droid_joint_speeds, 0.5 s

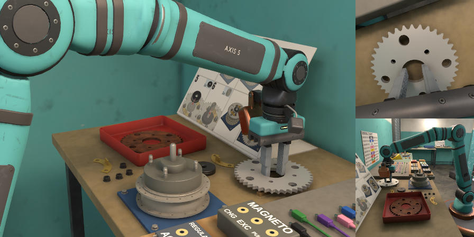R joints -13 14 94 0 71 -73, 771 161 26, 0 0 -100, -100 7 0, 29. Base. Camera 180 -513 438, 44 84 -32, 89 -46 0

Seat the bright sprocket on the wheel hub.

[-0.02, -0.14, -0.20, 0.00, 0.34, 0.02, 0.59, 0.000, 0.000, 0.000]
